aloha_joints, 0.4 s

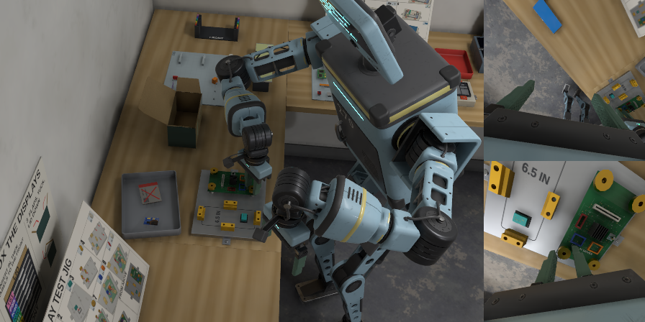R joints 89 23 -84 111 -110 95 73, 395 -51 53, 0 0 -100, 22 -97 0, 30. L joints 128 55 -88 89 100 -105 45, 512 361 306, 0 0 -100, 17 -98 0, 110. Torso joints 448. Base. Camera 958 1077 1430, -30 -64 -71, -93 38 5
[2.239, 0.964, -1.540, 1.556, 1.741, -1.841, 0.793, 1.00, 1.556, 0.403, -1.460, 1.937, -1.924, 1.652, 1.274, 0.27, 0.448, 0.000, 0.000, 0.000]

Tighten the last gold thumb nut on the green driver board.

[2.239, 0.964, -1.540, 1.556, 1.741, -1.841, 0.793, 1.00, 1.630, 0.407, -1.542, 1.936, -1.877, 1.584, 0.417, 0.27, 0.448, 0.000, 0.000, 0.000]
